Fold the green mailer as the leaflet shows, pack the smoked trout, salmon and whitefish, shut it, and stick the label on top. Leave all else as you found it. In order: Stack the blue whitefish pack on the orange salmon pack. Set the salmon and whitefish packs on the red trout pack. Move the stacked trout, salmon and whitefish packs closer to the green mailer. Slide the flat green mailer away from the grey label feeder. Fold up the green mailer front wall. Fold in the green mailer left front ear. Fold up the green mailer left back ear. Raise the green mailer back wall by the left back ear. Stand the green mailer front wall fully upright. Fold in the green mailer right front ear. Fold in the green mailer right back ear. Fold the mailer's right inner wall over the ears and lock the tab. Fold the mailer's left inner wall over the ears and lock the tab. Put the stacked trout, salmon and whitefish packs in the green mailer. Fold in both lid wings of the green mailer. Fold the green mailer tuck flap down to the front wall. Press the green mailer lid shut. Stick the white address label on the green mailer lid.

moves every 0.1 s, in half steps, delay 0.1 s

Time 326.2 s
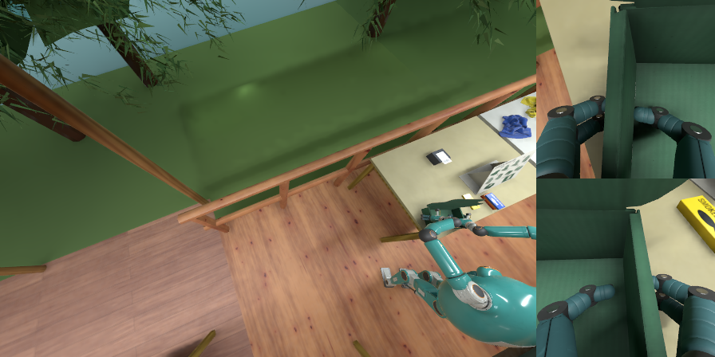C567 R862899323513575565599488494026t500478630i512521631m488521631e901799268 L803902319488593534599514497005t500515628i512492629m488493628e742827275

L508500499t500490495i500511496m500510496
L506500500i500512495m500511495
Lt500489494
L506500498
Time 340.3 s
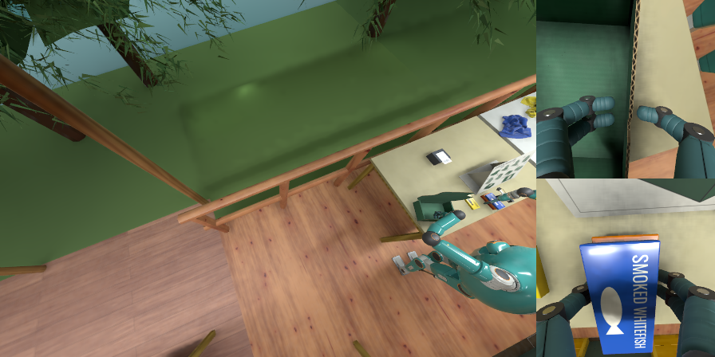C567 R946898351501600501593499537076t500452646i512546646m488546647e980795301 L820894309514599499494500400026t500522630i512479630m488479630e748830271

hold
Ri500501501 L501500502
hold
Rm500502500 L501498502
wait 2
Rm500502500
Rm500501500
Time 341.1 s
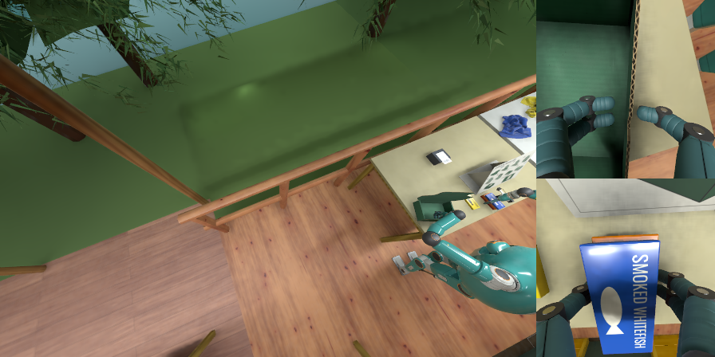C567 R946898351501600501593499537077t500452646i512546647m488548647e980795301 L820894309514599499494500400026t500522630i512479630m488479630e748830271

Rt500507494i500492492m500492493 Lt500495499i500505500m500505500
Rt500511489i500488487m500488489
Rt500511487i500486485m500487485 Lt500495500
Rt500505493i500501501m500495493 Li500505500m500505500
Rt500502502i500500502m500500502 Lt500498500i500505500m500505500
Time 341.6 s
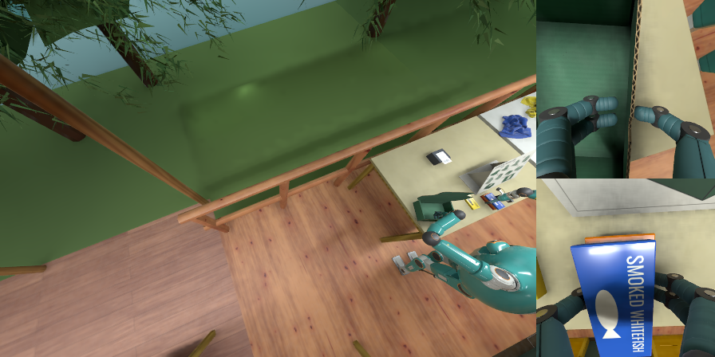C567 R946899351500600500593500537058t500461634i512536635m488536634e980796301 L820894310514599499494500400016t500517629i512484630m488484630e748830271

Rt500505505i500497502m500498504 Lt500497500i500505500m500505500
Rt500509503i500491497m500493502 Lt500496500i500505500m500505500
Rt500510501i500491498m500491500 Lt500496500i500505500m500505500
Rt500510498i500491497m500491498 Lt500496500i500505500m500505500
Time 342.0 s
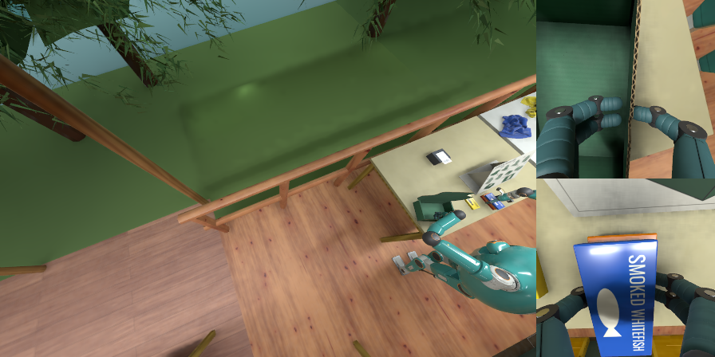C567 R946899351500600500593500537057t500462639i512536638m488536638e980796301 L820894309514599499494500400007t500514630i512490630m488490630e748830271

Rt500511496i500491496m500491497 Lt500501500i500505500m500505500
Rm500492497 Lt500501500i500502500m500502500
Ri500492497 Lt500499498i500500499m500500499
R500476500 L506500508500496500500t500494497i500503498m500503498
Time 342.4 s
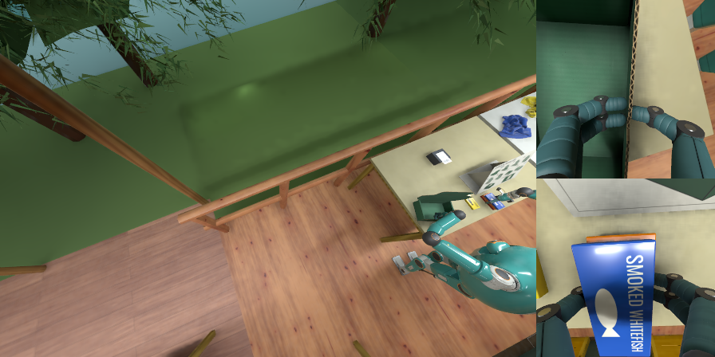C567 R946899351500600500593500537056t500462639i512535636m488535637e980796301 L820894309514599499494500400003t500514630i512494631m488494630e748830271

R500430500 L514500524500488500500t500491496i500505497m500505497
R496396502 L520500537500480500500
R489386500500494500500 L523500540500478500500i500505498m500505498
R473402502500484500500e504480483 L523500540500478500500t500494497
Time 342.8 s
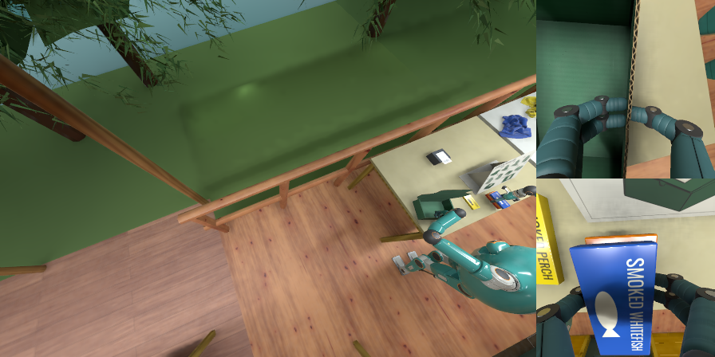C567 R945880351500600500592500538056t500462638i512535636m488536637e984792293 L824894316514599501506500400000t500510628i512495630m488494630e753831275

R453432506498472501500e487480510 L523500540500478500500i500506497
R438460508498464501500 L523500540500478500500m500506497
R434484508500462500500 L522502538500480500500
R434494508500462500500 L522500538502480499500
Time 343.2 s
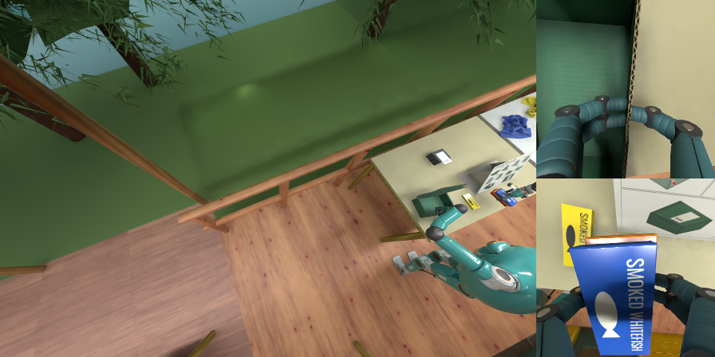C567 R933870352500600500581500559056t500462638i512535636m488536637e980789297 L829894325514599502522499402000t500510629i512495630m488495630e760831280

R436498507500462500500 L522498538502478499500
R434498508500462500500 L517498532500482500500
R433498506500460500500 L509500516
R433498506498460501500i500493499m500493499e457490537
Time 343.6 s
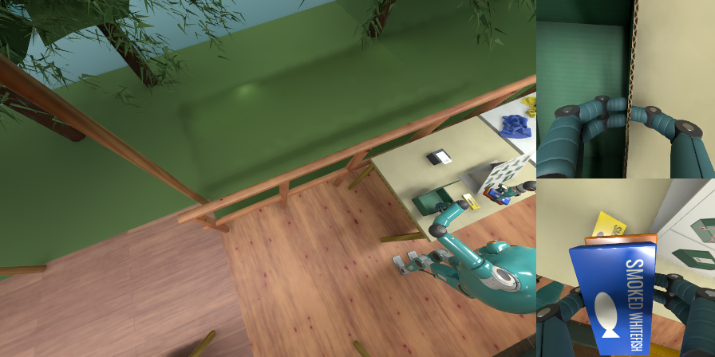C567 R921870353501600500563500577056t500462638i512535636m488536637e972788306 L832894331513599504533500406000t500510629i512495630m488495630e765831283

R433496506499462503500e454490536
R434496508501462502500e455492533
R434498508501462502500
R434498508501462502500
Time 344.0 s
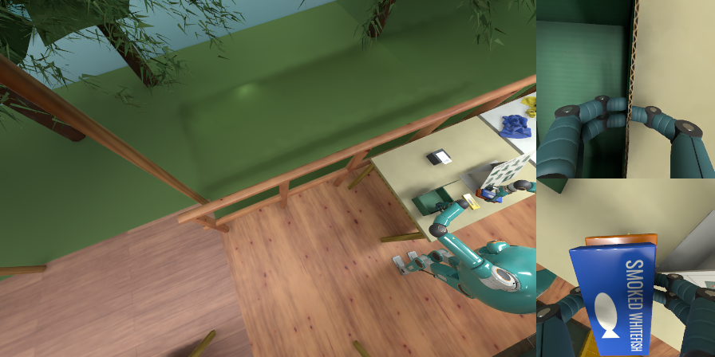C567 R907870355500600500538500592056t500462638i512536636m488536637e962786313 L832894331513599504533500406000t500510629i512495630m488495630e765831283

R436498507500462500500
R450498505500470500500
R475498502
hold
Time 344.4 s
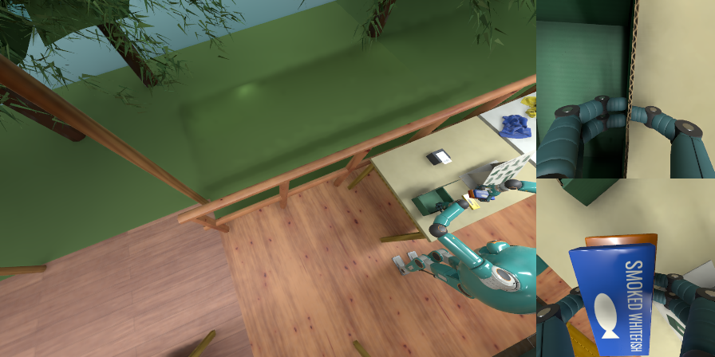C567 R895869356500600500515500599056t500462638i512536636m488536637e955787318 L832894331513599504533500406000t500510629i512495630m488495630e765831283

hold
hold
hold
hold
L499500498
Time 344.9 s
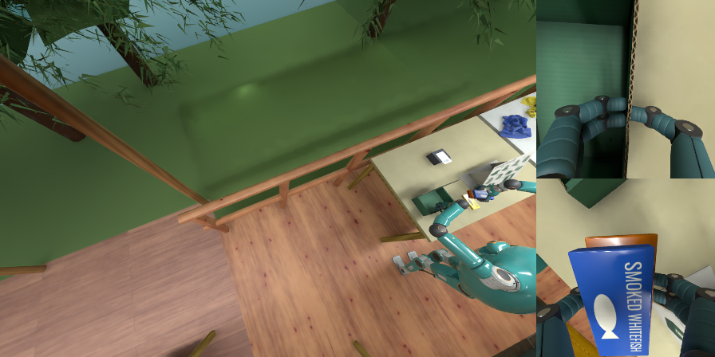C567 R895869356500600500515500599056t500462638i512536636m488536637e955787318 L832894331513599504533500406000t500510629i512495630m488495630e765831283

hold
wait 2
R494498500499496498500 L500496500t500496498i500503499m500503499
R490498502500494496500 L500492500t500499500i500501500m500501500
R487498501500494496500 L500490500t500502500i500499500m500499500
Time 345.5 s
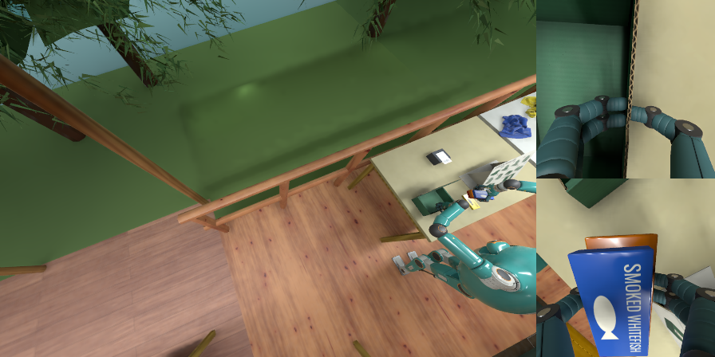C567 R893869356502600500513500599056t500462638i512536636m488536637e953786319 L832893331513599504533500406000t500511629i512494631m488494631e765831283

R487498501500494496500 L499490498t500503499i500497499m500497499
R487498501500494494500 L499490498t500504499i500496499m500496499
R487498501500494494500 L500484500t500508500i500490500m500490500
R487498501498494496500 L500448500t500515501i500485501m500485501
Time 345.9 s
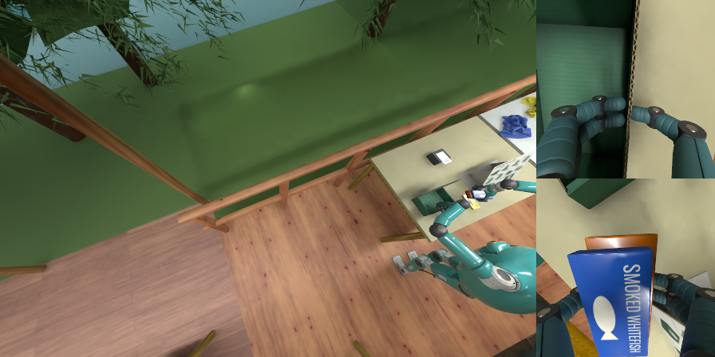C567 R891869357505600500509500600056t500462638i512536636m488536637e949786321 L832891331513599504533500406008t500516629i512490630m488490630e764830283

R483498501498492496500 L495410498t500512501i500485501m500485501
R462498496499490498500e462496513 L468406496501500497500t500506500
R436500492500488500500e445496518 L435424494502500495500m500495500
R421500491502488499500e437498520 L407442495503500492500
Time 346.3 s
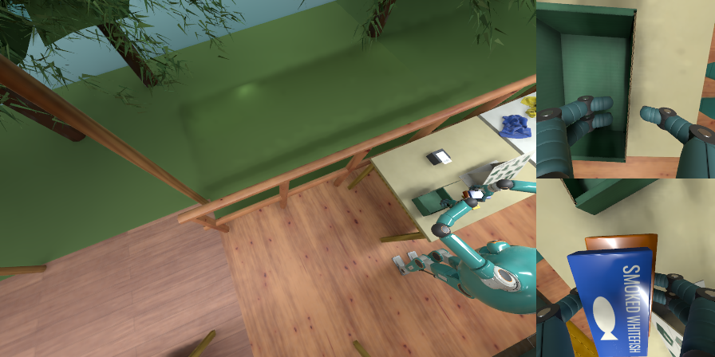C567 R883869356507600500502500600056t500462638i512536636m488536637e942786324 L826873330515599506533500406033t500526629i512476631m488476631e758820281

R421500491500486500500e434502518 L397454497503502490500
R423500493500486500500 L396458495503502490500
R423498493500488500500 L397454497503500492500
R423502491500488500500 L399454501503500492500
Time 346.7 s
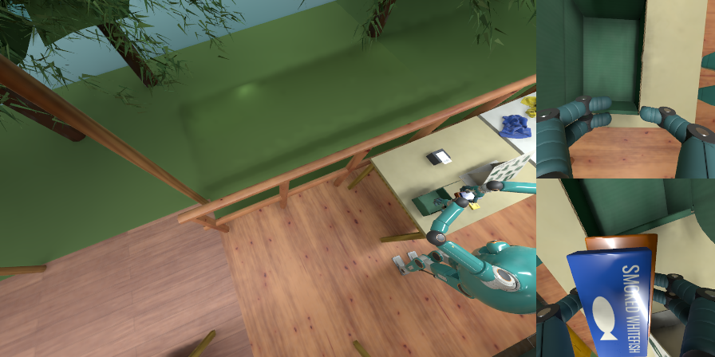C567 R866869354507600500492500600056t500462638i512536636m488536637e928787327 L804863329522597508533500405034t500526629i512475631m488475631e744816268

R423502493501486502500 L402448508503500490500
R422500493501486502500 L416438522503496490500
R423500493500486500500 L432428539503494492500
R423500493500486500500e428508497 L446424557503494492500
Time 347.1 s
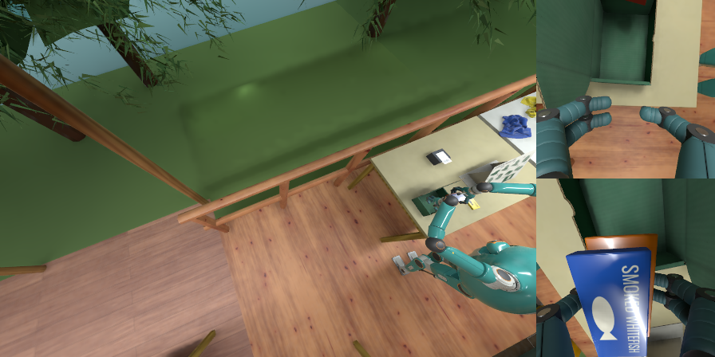C567 R849870353507600501482500598056t500462638i512536636m488536637e913790329 L785850334528595511535500406034t500526629i512475631m488475631e739811262

R423500493501488502500e429510495 L459432569503496492500
R423500493501488502500e430514492 L477466585502502495500
R428504493500488500500e431518490 L491498594502508499500
R435518494500488500500t500512496i500494499m500493499 L499512565501508502500
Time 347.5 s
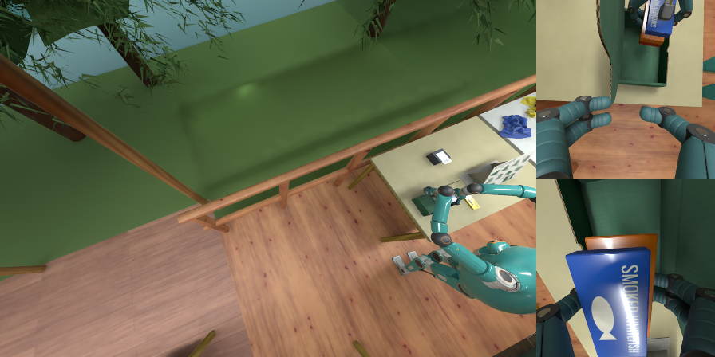C567 R833871351507600502473500596056t500462638i512536636m488536637e898793327 L780842352533594511533499406034t500526629i512475631m488475631e750807274

R444532495501490502500 L500506526
R464546496
R483558496500498500500
R497560499
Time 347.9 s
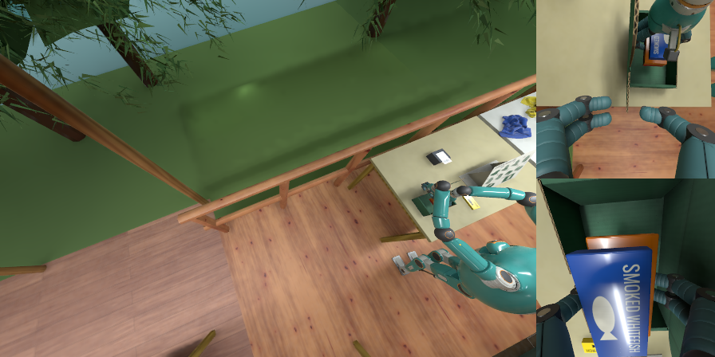C567 R824882350507600502468501595056t500463638i512537637m488537637e889801326 L779842355532594511532500405034t500526629i512475631m488475631e753807277

R500556500
R501550502
R500546500
R501544497
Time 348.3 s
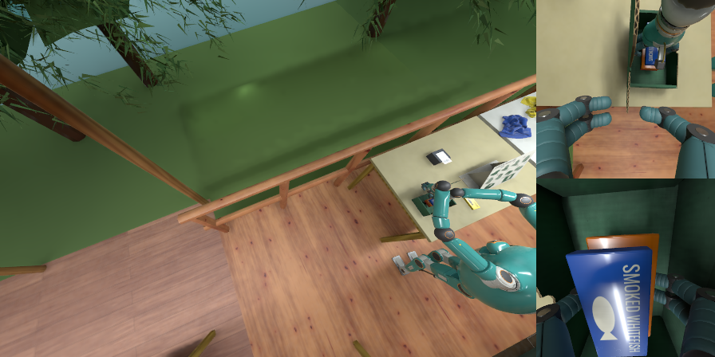C567 R824892350507600502468500595056t500463638i512537637m488537637e887808326 L780842355532594511532500405034t500526629i512475631m488475631e753807277

R502540499
R500526500
hold
hold
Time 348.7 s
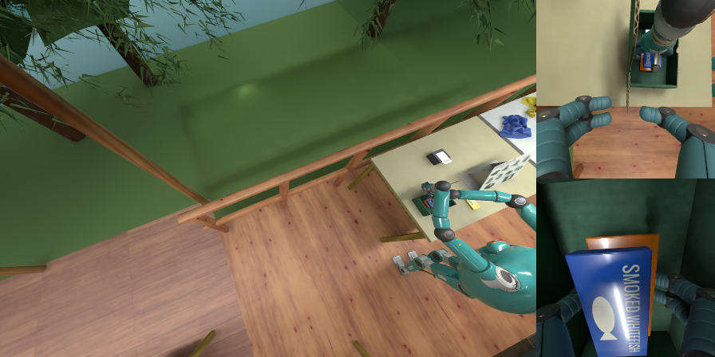C567 R824898350507600502468500595056t500463638i512537637m488537637e887812326 L780842355532594511532500405034t500526629i512475631m488475631e753807277

hold
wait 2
R499502503
R500506504
R499506503
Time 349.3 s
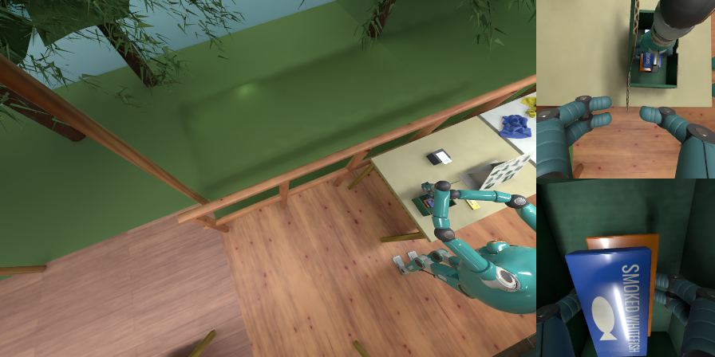C567 R824898351507600502468500595056t500463638i512536637m488536637e886812326 L780842355532594511532500405034t500526629i512475631m488475631e753807277

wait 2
R501504502t500508498i500495500m500494500
Rt500503499i500498500m500498500
Rt500499501i500501501m500501501
Rt500499502i500502503m500502503
Rt500498505i500504506m500504506
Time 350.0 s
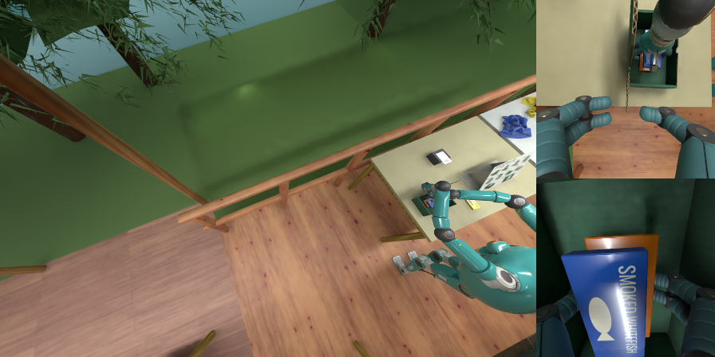C567 R824898351506600502468500595060t500461639i512538638m488538639e886812326 L780843355532594511532500405034t500526629i512475631m488475631e753807277

Rt500498507i500500505m500502506
Rt500488507i500512508m500506505
Rt500485505i500515507m500508504
Rt500483503i500515505m500511503
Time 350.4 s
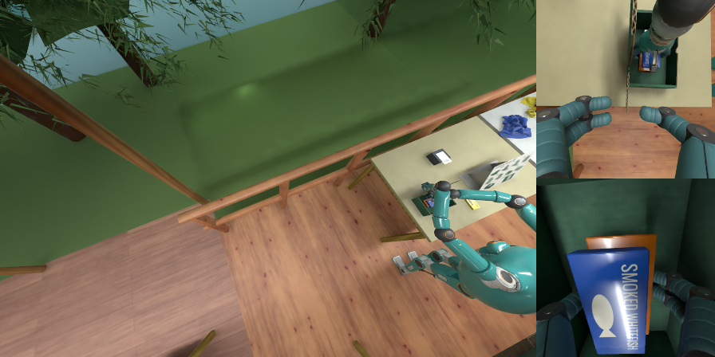C567 R824897351506600502468500595076t500450647i512540645m488546646e886812326 L780842355532594511532500405034t500526629i512475631m488475631e753807277

Rt500489500i500517503m500507502
Rt500499499i500518502
Rt500503499i500520501m500501500
R501514502t500504499i500522500
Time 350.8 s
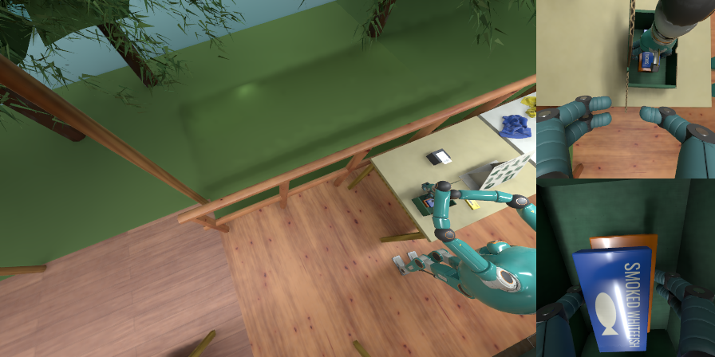C567 R824897351505600504468498595083t500446646i512541647m488551647e887811326 L780842354532594511532500405034t500526629i512475631m488475631e753807277

R503508497i500524499
R506496493i500524499
R505456496i500517498e504466498
R501410497i500500499
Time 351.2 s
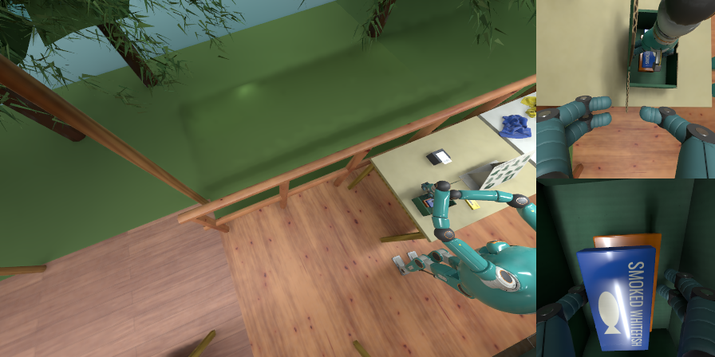C567 R825893350506600502468500595093t500448645i512565647m488551647e888808327 L779843355532594511532500405034t500526629i512475631m488475631e753807277

R501386497i500488500
R500398496i500487500
R499438498
R500480500
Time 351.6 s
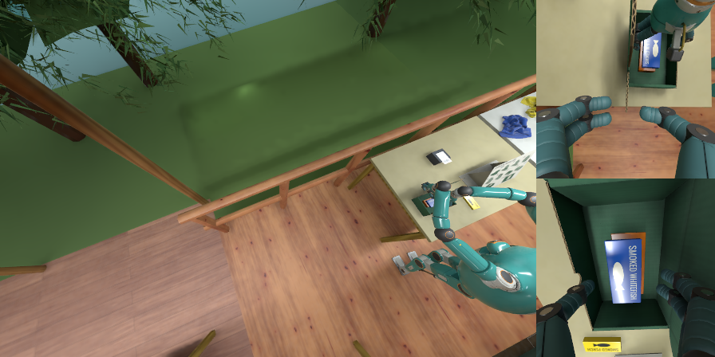C567 R825873349506600502468500595086t500448645i512552646m488551647e890796326 L780842355532594511532500405034t500526629i512475631m488475631e753807277

Ri500498500
R500500500
hold
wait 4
R539486506497500508500t500508499i500491498m500492499
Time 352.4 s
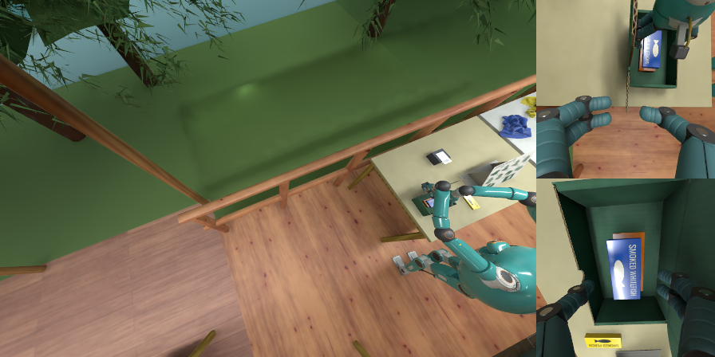C567 R825873349507600502468500595086t500448645i512551646m488551647e890796326 L780842355532594511532500405034t500526629i512475631m488475631e753807277

R578470516494500518500t500511494i500488493m500489494
R597460521494500522500t500511494i500487491m500488492e635466518
R596462519493500520500t500507493i500486486m500486485e630476507 L504500500
R594460518493500520500t500508492i500488490m500488489e627484498
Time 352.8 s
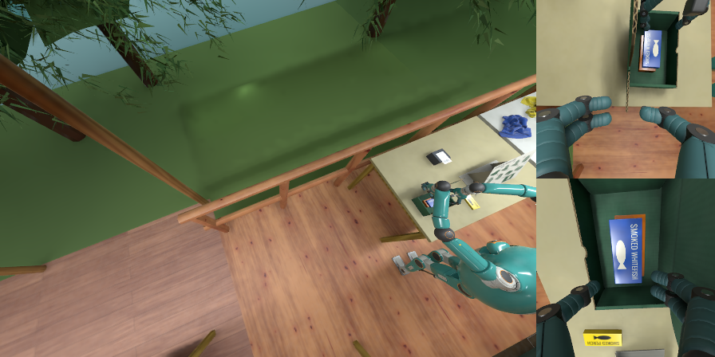C567 R843866353493600498468499595059t500460639i512535637m488536638e916790329 L780842355532594511532500405034t500526629i512475631m488475631e753807277

R593464520491500521500t500511490i500489493m500490492e623490488
R592462523492500523500i500498498m500498497
R591468527490502523500i500497499m500496499
R585470539491506525500t500503499i500498500
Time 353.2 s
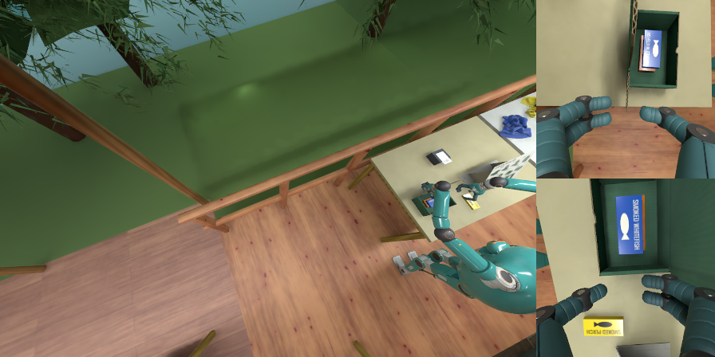C567 R860859357478597493468499595039t500471630i512527630m488528630e941790325 L780843355532594511532500405034t500526629i512475631m488475631e753807277

R574476549491508530500t500495505m500498500
R562484557491510532500t500503500m500498500
R551490561491510532500m500499500
R530494568490506532500
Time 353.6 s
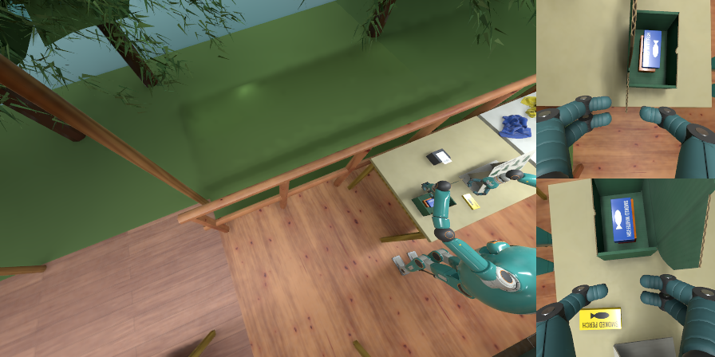C567 R875854367457590489474499597037t500471631i512525630m488525630e955796321 L780842355532594511532500405034t500526629i512475631m488475631e753807277

R509498570491500530500t500502499
R489502557492496523500
R478504541495494515500e453524523
R474504532498492512500e449518523
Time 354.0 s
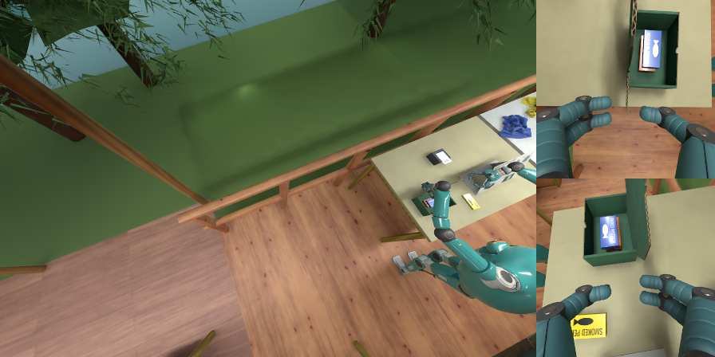C567 R875853381440578482473501596034t500474629i512525630m488525630e948804326 L780842355532594511532500405034t500526629i512475631m488475631e753807277

R474500530500492511500e447530524
R475502530497492510500e445552518
R486506519e465544510
R496506506499500503500
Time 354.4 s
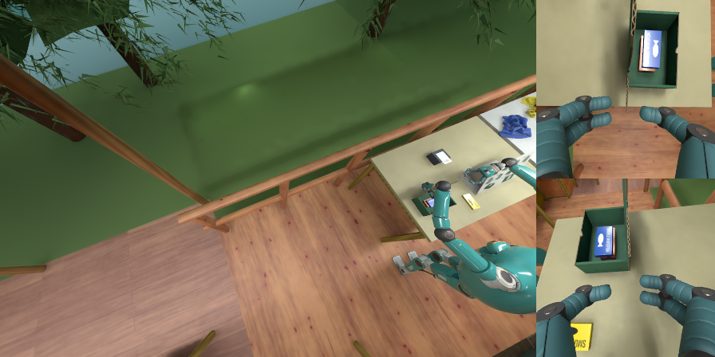C567 R870854386436573478468500595034t500474629i512525630m488525630e938812330 L780842355532594511532500405034t500526629i512475631m488475631e753807277

hold
hold
R470520491497500499500t500504500i500496500m500496500 L504532500t500495500i500504500m500504500
R441540483i500495500m500495500 L511566500497500499500t500494500i500505500m500505500
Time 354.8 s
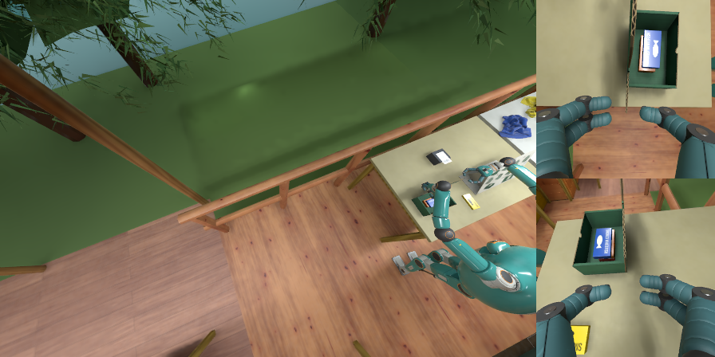C567 R870854386435573478468500595033t500474629i512525630m488525630e937813330 L780843355532594511532501405033t500526629i512475631m488475631e753808276

R428550478495498498500t500504500i500495500 L513582501i500505500m500505500
R435542479t500503500i500495500m500495500 L512570502497498499500i500505500m500505500
R460528486497500499500t500503500i500495500m500495500 L508544499t500498500i500505500m500505500
R487510495t500503500i500495500m500495500 L504516498i500505500m500505500
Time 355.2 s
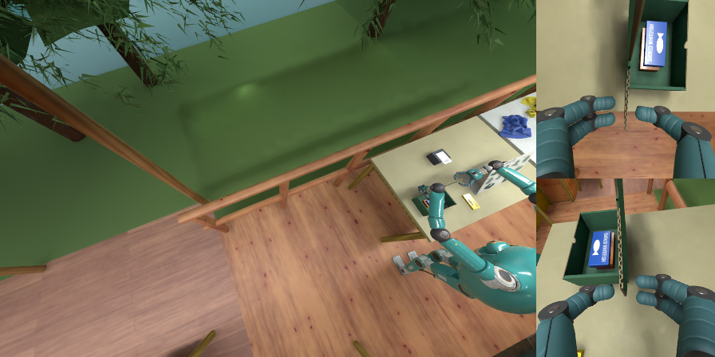C567 R855864381436573475467503594023t500479630i512519630m488519630e931817331 L782858355533594509533498406022t500520629i512481631m488481631e752816276

Rt500503500i500495500m500495500 Lt500497500i500505500m500505500
Rt500504500i500495500m500495500 Lt500497500i500505500m500505500
Rt500504500i500495500m500495500 Lt500496500i500505500m500505500
Rt500504500i500495500m500495500 Lt500496500i500505500m500505500
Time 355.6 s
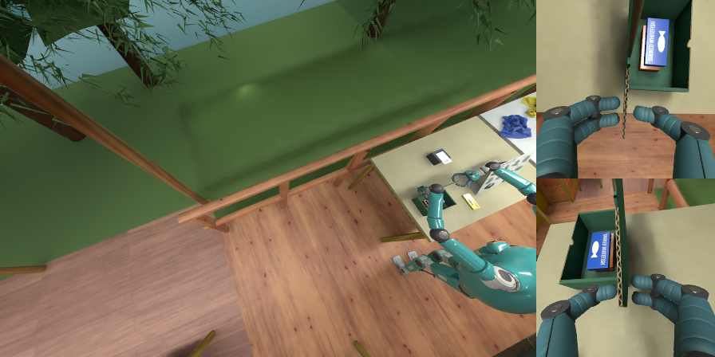C567 R855864381436573475467504594012t500483630i512512630m488513630e931817331 L783859355533594510533498406012t500517629i512488631m488488631e752816276

Rt500504499i500495500m500495500 Lt500496500i500505500m500505500
Rt500504499i500495500m500495500 Lt500496500i500505500m500505500
Rt500504500i500495500m500495500 Lt500496500i500505500m500505500
Rt500504500i500496500m500496500 Lt500496500i500504500m500504500
